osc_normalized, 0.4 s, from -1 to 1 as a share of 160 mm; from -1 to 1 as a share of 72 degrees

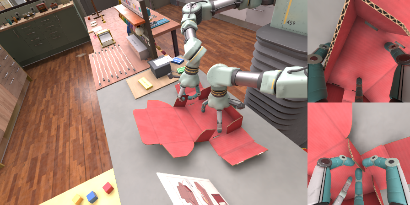R 593 -127 59, 29 -3 -96, -88 -41 -25, 20, tips 0 -19 133, 15 9 133, -15 9 132. L 514 27 16, -3 1 -100, 60 80 -1, 135, tips 0 76 146, 63 -36 146, -68 -37 146. Base. Camera 864 428 650, -14 -72 -68, -89 39 -23

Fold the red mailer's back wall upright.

[-0.116, -0.105, 0.272, 0.258, 0.017, 0.167, 0.71, 0.000, 0.007, -0.002, -0.007, -0.003, -0.003, 0.000, 0.000, 0.000, 0.000, 0.000, 0.000, 0.000, 0.000, 0.000, -0.68, 0.000, -0.010, -0.001, -0.011, 0.000, 0.003, 0.011, 0.003, 0.001, 0.000, 0.000, 0.000]
